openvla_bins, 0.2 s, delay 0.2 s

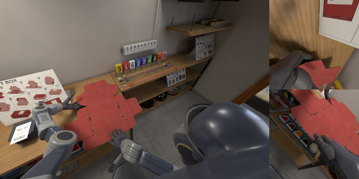R -88 367 583, 4 72 70, -68 -49 54, 30, tips 55 104 74, 26 143 97, 5 154 102, -18 145 97, -39 121 88. L -461 62 727, 46 -68 57, 1 -64 -77, 96, tips 15 12 123, 21 -106 124, 4 -106 125, -13 -107 122, -28 -104 102. Base. Head -28 46. Camera 1474, 0 -69 -72

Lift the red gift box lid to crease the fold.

124 106 128 128 121 121 77 128 128 128 128 128 128 127 129 126 128 128 128 128 128 128 128 128 128 128 128 128 255 128 128 128 128 128 128 128 128 128 128 128 128 128 128 128 128 128 128 128 128
